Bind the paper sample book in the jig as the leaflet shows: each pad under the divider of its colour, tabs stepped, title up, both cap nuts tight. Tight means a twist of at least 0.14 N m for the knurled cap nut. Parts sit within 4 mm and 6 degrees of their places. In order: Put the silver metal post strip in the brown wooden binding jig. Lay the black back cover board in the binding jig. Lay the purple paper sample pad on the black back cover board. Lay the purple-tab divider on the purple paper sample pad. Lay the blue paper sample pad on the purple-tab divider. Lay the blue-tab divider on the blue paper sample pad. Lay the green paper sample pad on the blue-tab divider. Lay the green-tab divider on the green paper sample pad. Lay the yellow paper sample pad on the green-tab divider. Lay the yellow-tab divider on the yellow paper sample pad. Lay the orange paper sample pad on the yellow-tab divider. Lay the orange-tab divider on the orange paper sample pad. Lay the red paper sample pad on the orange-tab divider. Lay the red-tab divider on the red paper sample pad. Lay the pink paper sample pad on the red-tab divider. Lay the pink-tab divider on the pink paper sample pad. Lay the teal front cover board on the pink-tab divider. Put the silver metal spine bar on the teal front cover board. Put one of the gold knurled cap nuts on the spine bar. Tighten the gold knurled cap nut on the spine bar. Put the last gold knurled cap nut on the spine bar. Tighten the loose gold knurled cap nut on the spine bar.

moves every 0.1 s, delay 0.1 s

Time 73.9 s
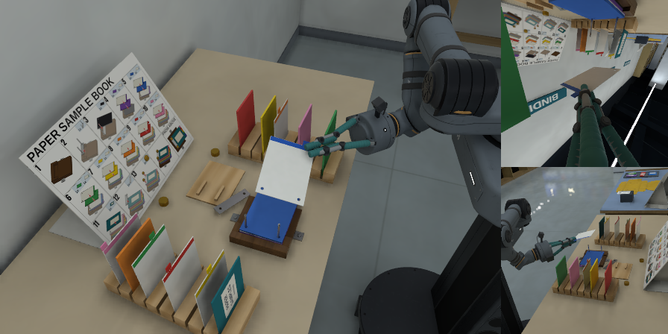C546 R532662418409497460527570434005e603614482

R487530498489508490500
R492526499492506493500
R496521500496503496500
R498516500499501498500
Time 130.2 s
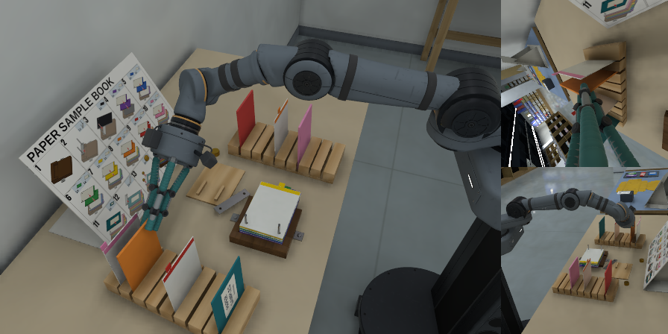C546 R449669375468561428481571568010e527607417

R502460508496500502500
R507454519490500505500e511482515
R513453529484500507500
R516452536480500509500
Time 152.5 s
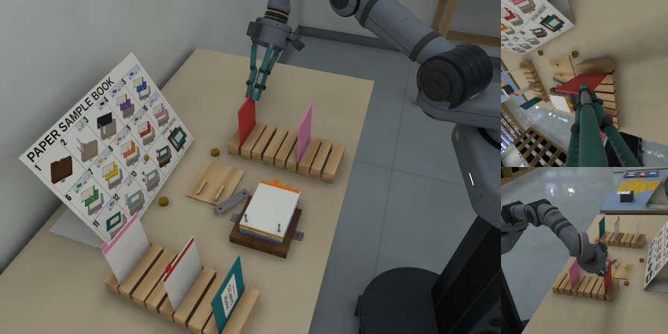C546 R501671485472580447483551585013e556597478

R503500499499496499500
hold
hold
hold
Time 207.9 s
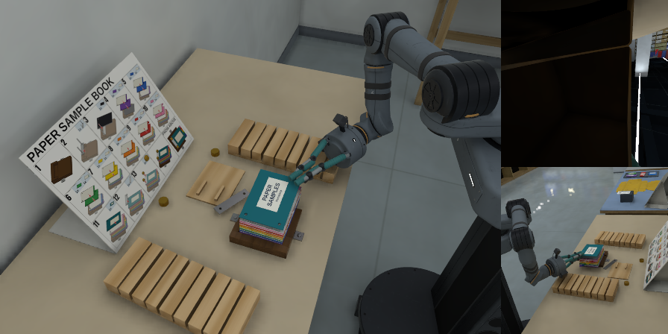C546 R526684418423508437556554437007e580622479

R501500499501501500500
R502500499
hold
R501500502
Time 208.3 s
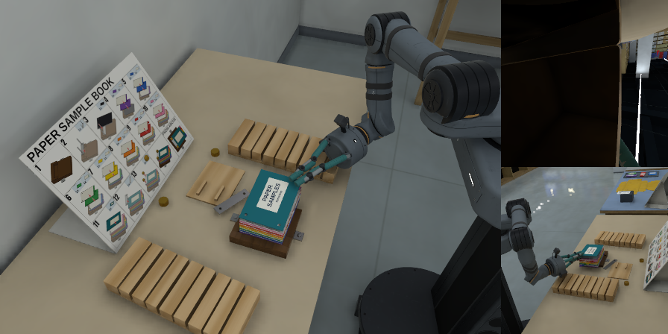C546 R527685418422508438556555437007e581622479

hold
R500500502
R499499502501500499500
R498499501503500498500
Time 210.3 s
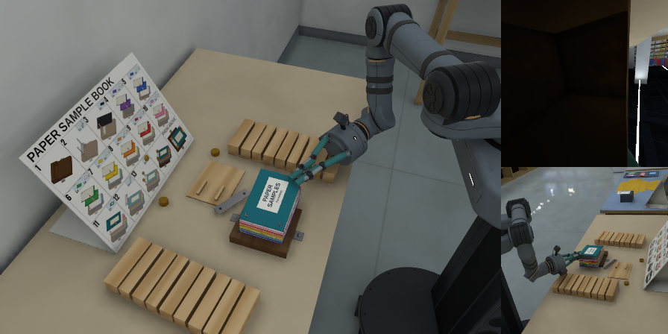C546 R526684418423514438558557441007e580616478

hold
hold
R499501502499500500500
R499502503497500501500
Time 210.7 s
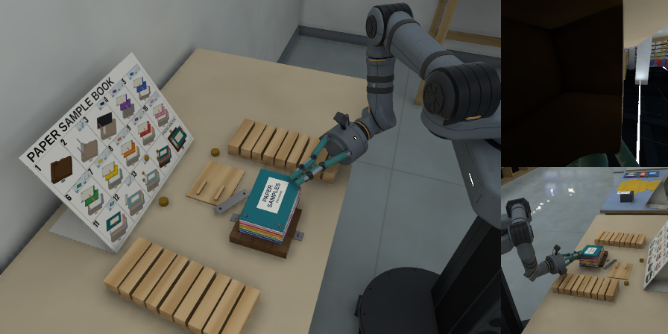C546 R526684418423514438558557441007e581616478

R499502502
R499500499499501501500
R500499498
R501500498500501500500
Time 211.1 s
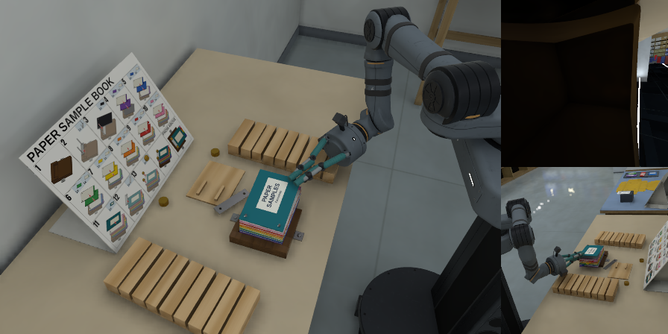C546 R526684418423512438557556440007e580619479

R502500499
R503500499
R503500501
R502500502
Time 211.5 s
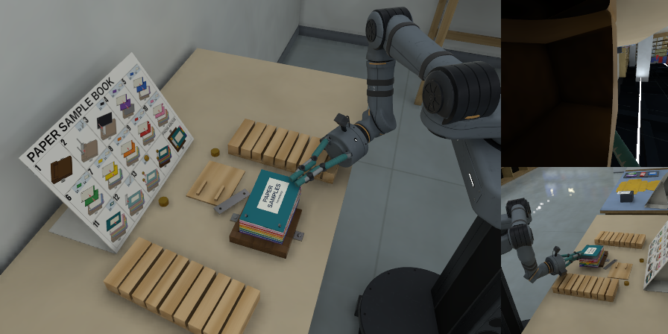C546 R527684418422512438557556439007e581619479

R500500503501499500500
R499500503
R498500502
R498500501501501499500
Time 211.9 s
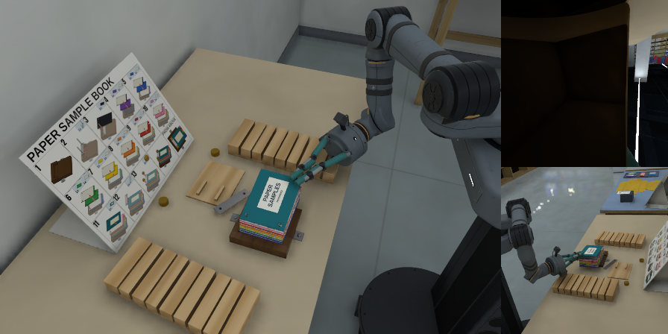C546 R526684418423512437557556440007e581618479

hold
R500499500502501499500
R501499499
R501499499502501499500
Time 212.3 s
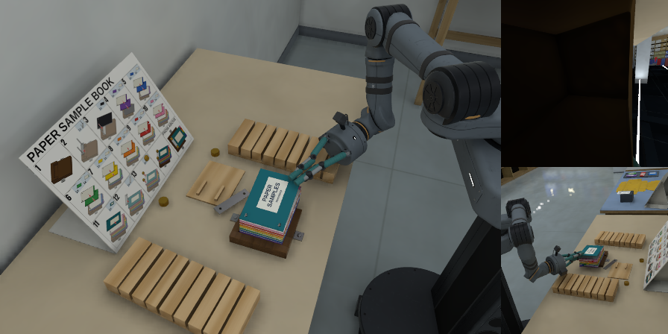C546 R526684418423514438558556441007e580617479

R500500499502500500500
R500500500
hold
hold
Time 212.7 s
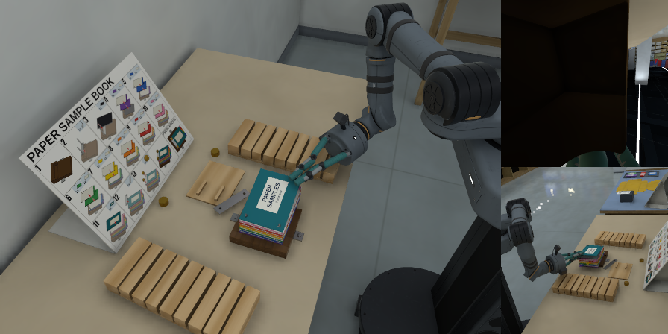C546 R526684418423514438557557441007e580616478

R500498501500500500500
R498495502498500500500
R496491503495500502500
R494488504493501503500
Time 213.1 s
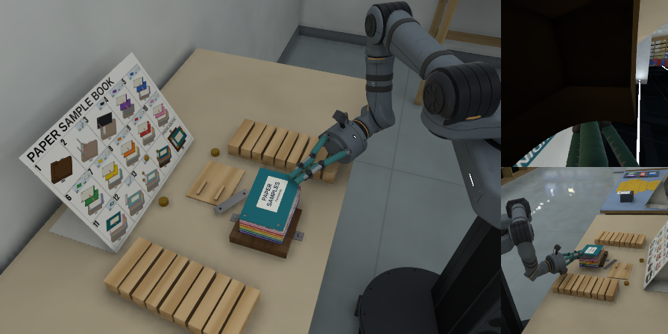C546 R526682418423513437558556441007e580615478

R494490504494501503500
R497493501496500502500
R499496501
R500499500
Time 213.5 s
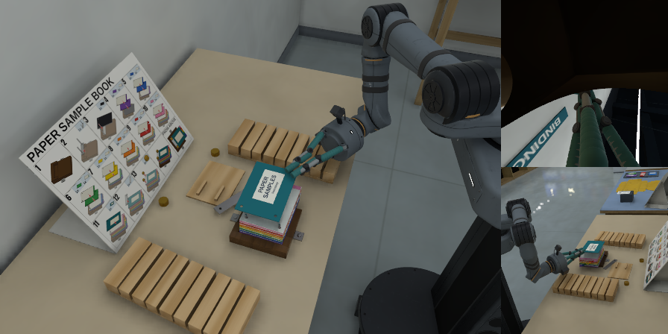C546 R524679419422506437556553436007e578616479

hold
hold
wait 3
R502503499
R505506497500501500500
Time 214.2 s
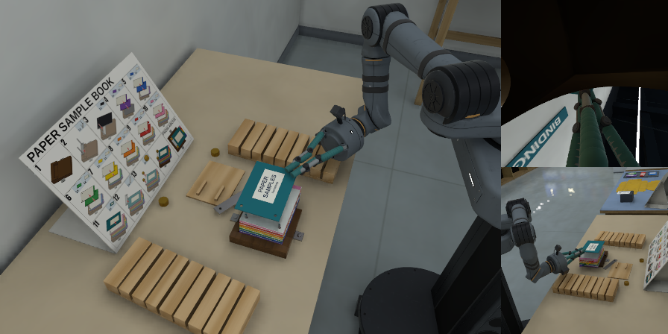C546 R524678419422506437556553436007e578617479

R506509496500501499500
R506509496501500499500
R503508498502500499500
R501507499503500498500
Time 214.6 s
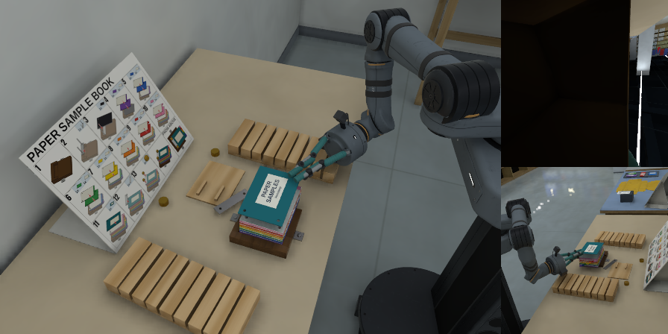C546 R526682418422507438555553436007e581620479

R500504500503500498500
R499501501503500499500
R499499500
R499499499501500500500
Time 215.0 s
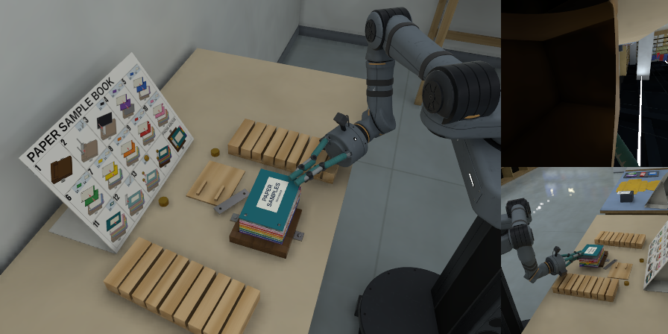C546 R526684418422511438557555438007e581619479

R500500498
R501500499501500499500
hold
R501500501501500500500
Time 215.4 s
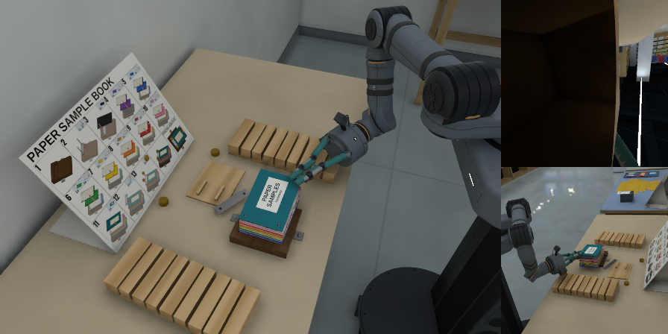C546 R526683417422512439557555439007e581618479

R500500501501500500500
R499499500502500500500
R499499499502500499500
R500498499502500499500
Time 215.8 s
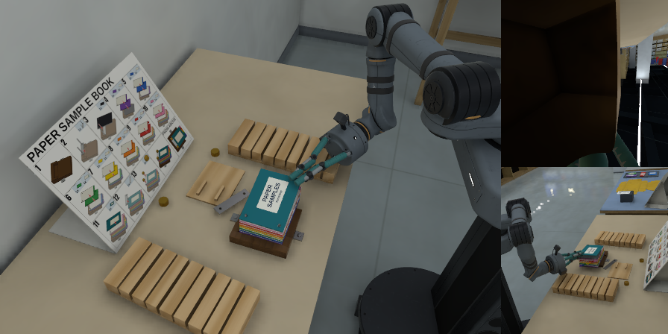C546 R526683418422514439557556440007e580616478

hold
hold
hold
R500500500500500500510
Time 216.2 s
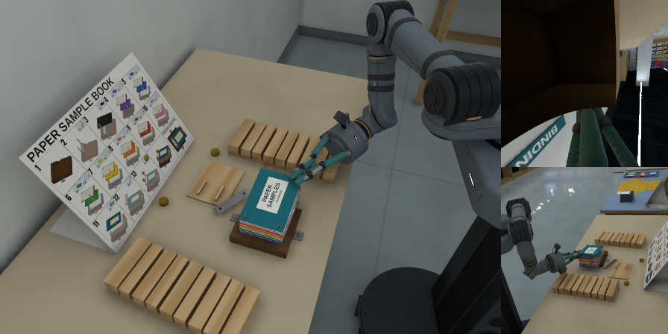C546 R526683417422516439558557441007e580614478

R500500500500500500509
hold
hold
hold
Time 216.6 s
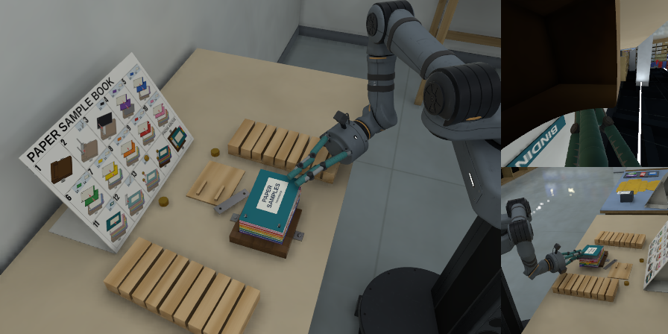C546 R526683417422516439558557441016e580614478

hold
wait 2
R505500505
R510500510
R514500515
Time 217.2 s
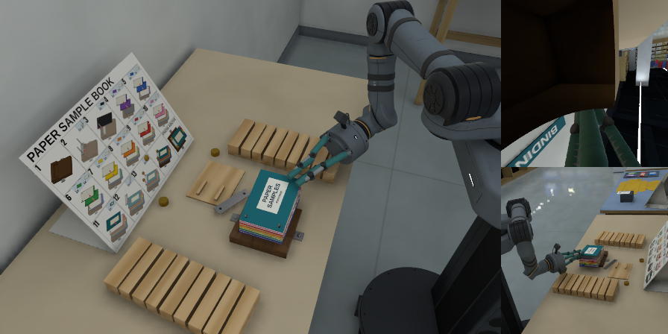C546 R527683418423516439558557442016e581614478

R516498515500500500532
R516489514501499500500
R514480513503497501500
R511477510507491503500
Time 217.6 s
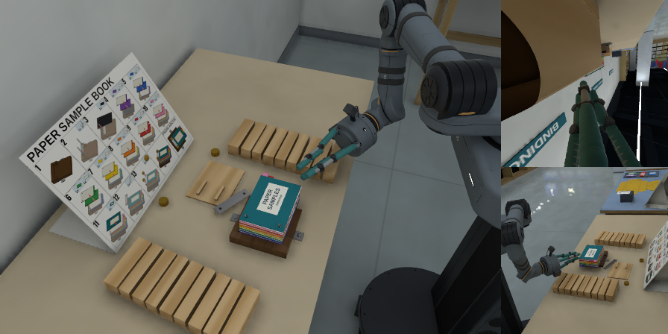C546 R533681424422516439558557442023e590612483

R506480507511485506500
R496488502514483507500
R488495498515482508500
R483500495516481508500
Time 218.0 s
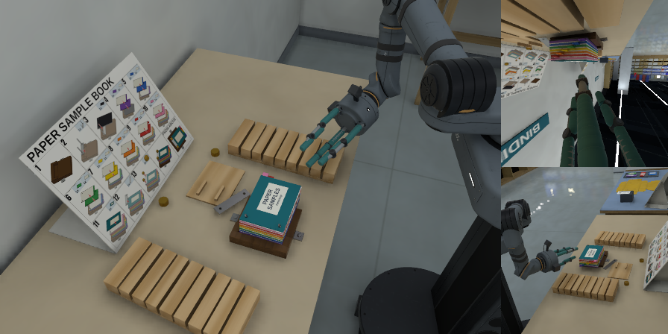C546 R536673428433522429562569463048e585598482

R481502495516482508500
R480502495515482508500
R481503495515482507500
R481503495516483507500
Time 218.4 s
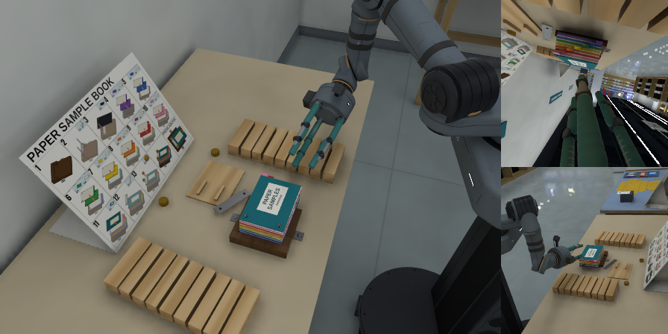C546 R528673425452533419559581498048e569591473

R481503495516483508500
R481503496516483508500
R481503496516483507500
R481503496516482507500
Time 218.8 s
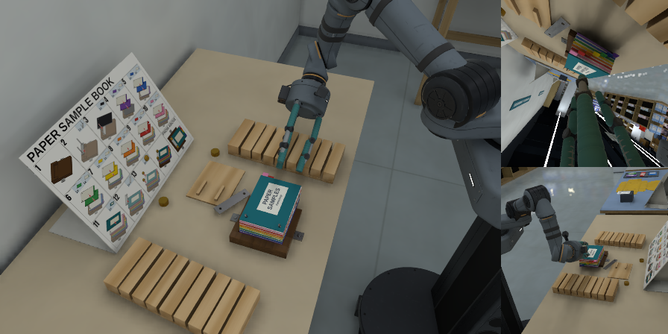C546 R520675423470549418546583532048e558586462

R481503496516482507500
R481502497516483508500
R480502497516483508500
R480503497516483507500
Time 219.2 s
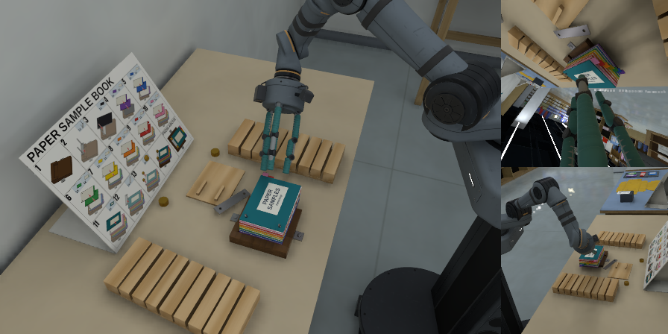C546 R512676422485565426524575561048e550582451

R480503497516482507500
R480502497516482508500
R480502497516482508500
R480503497516483507500
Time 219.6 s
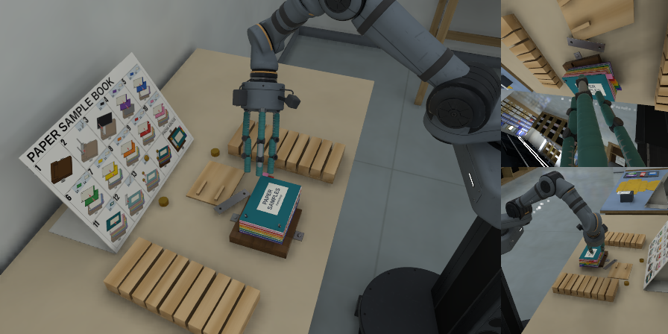C546 R503677420496580441497559581048e544579439

R479503497516483507500
R479502497516482508500
R480502497516482508500
R481506498516482507500
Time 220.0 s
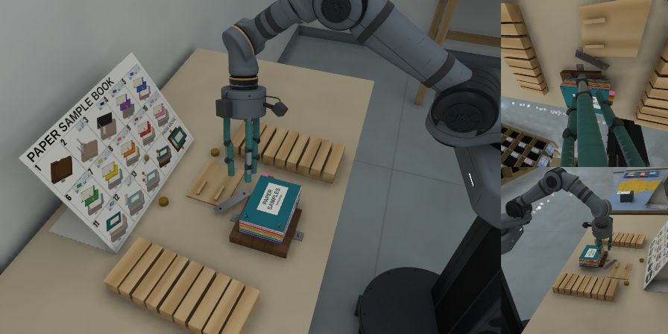C546 R494678419500592461468537587048e540578428

R481511498516482507500
R483518498515483507500
R486522498514485507500
R490525499511489505500
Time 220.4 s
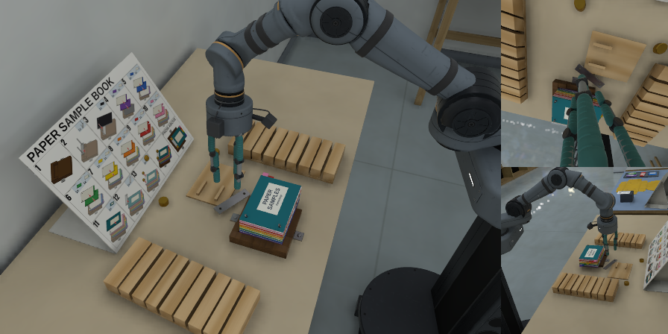C546 R487683418498598483443513581048e537580417

R494525500507493503500
R497523501503497502500
R499518500
R501510500
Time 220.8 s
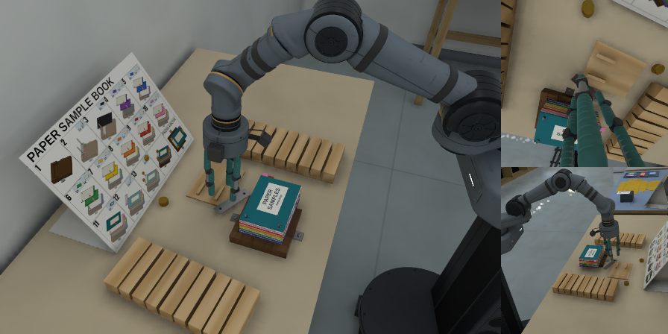C546 R483693418494600493433501574048e534585412

hold
hold
hold
R500501500
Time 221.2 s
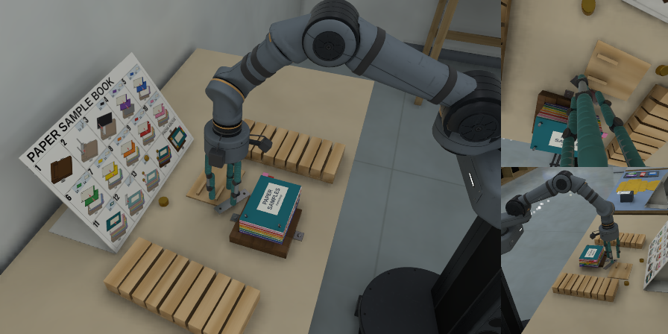C546 R484696418493600493433501574048e534586412

R499503499501500500500
R499504498
R499505498501500499500
R498505499501500499500
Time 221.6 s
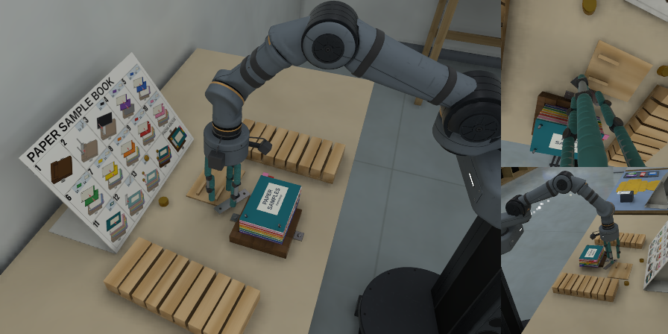C546 R483697417494600494433500574048e533587412

R498505499501500499500
R499505498
R500504499
R500504500
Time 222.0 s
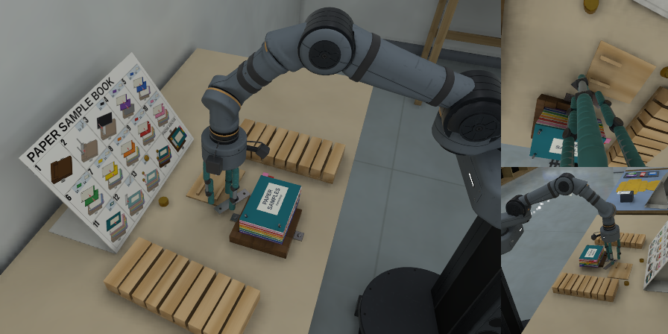C546 R483699417495600495433500574048e532589411

R500504500
R499504500
R499504500
R500504500e501505498
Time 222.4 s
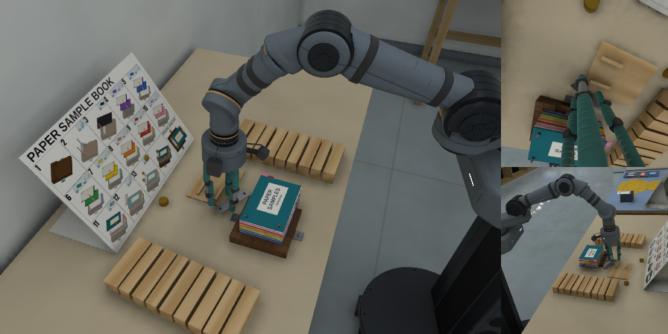C546 R483701417495600495433500574048e532591411

R500504500
R500504499
R500504500
R500500500
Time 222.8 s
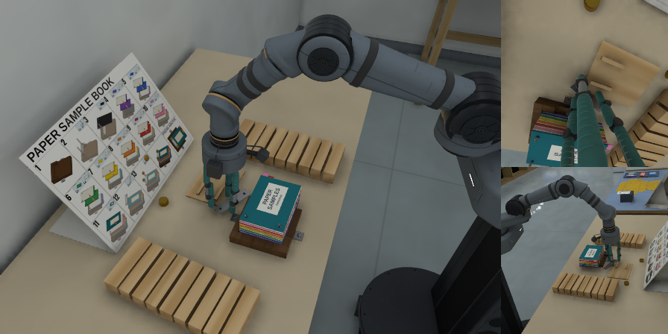C546 R483702417495600495433500574048e532592411

hold
hold
hold
hold
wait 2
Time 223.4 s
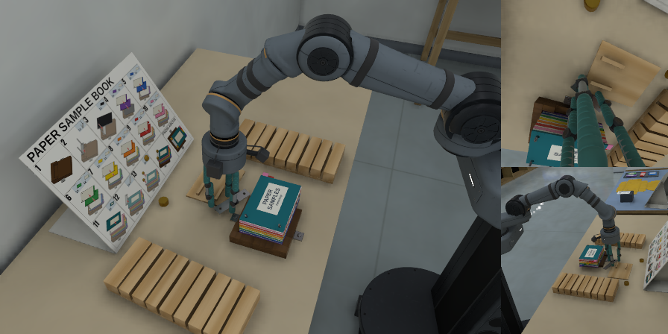C546 R483702417495600495433500574048e532592411

R500500500500500500460
R500500500501499500460
R500500499500499500460
R500500499500500500460
hold
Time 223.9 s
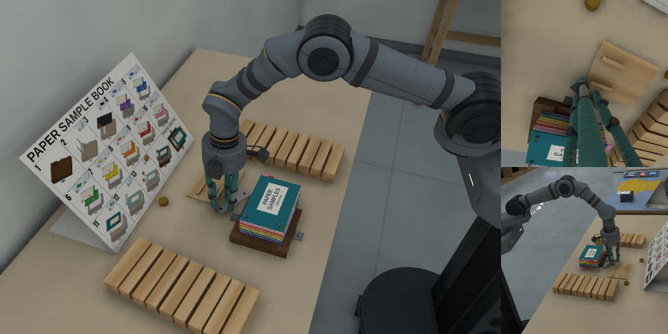C546 R483702417495600496432500574031e532592410

hold
hold
hold
hold
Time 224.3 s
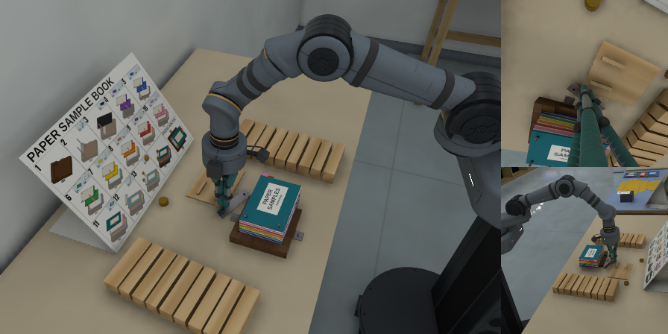C546 R483702417495600496433500574002e532592410

hold
hold
hold
hold
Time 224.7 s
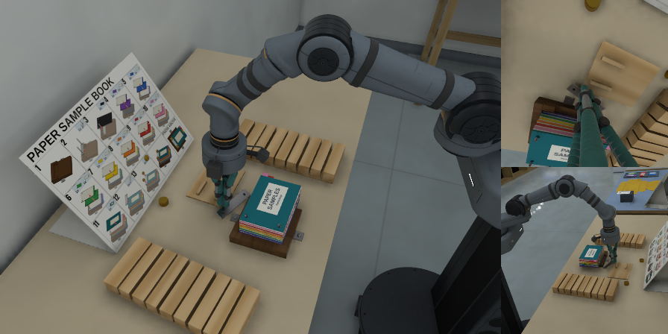C546 R483702417495600496433500574002e532592410

R500494500
R500489499500501500534
R500489493499503500500
R500492485497506499500
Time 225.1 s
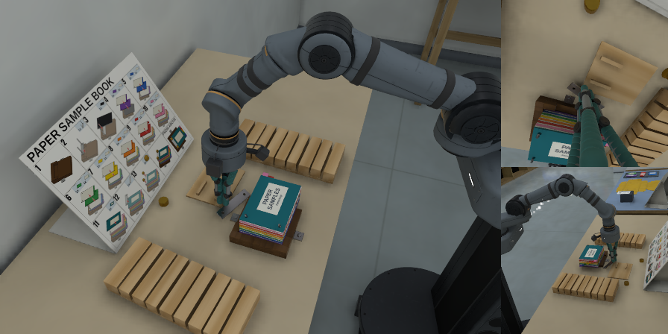C546 R482700417495600496433500574003e532590410

R500496480496508499500
R500498480496509499500
R501502487498506499500
R500505494499503499500
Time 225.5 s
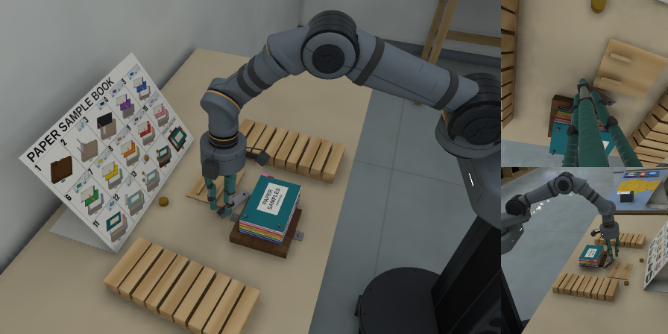C546 R483698409495600492442504581034e533589407

R500505498
hold
R500500500
hold
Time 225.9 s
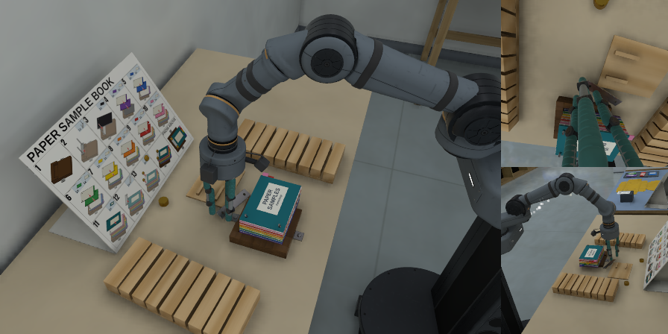C546 R483699408496600491444505583036e532590407

hold
R499502500
R500503500
R500504500
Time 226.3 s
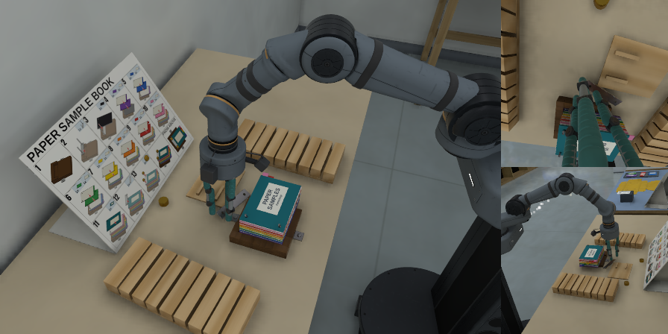C546 R483699407496599491444505583036e532591407

R500505500
R500506500
R500505500
R500500500
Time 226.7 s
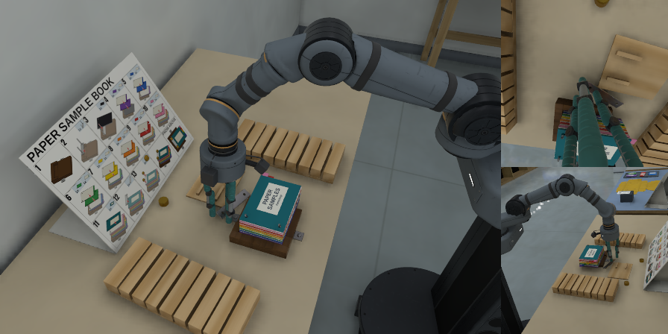C546 R483701407496599491444505583036e532592407

hold
hold
hold
hold
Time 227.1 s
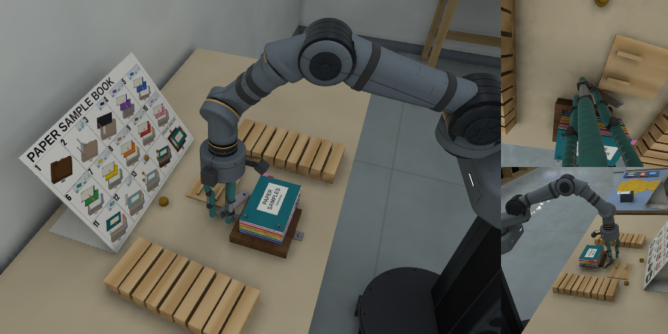C546 R483701407496600491444505583036e532592407

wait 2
R500501499
R500502498
R500502496
R499502495
R499503495
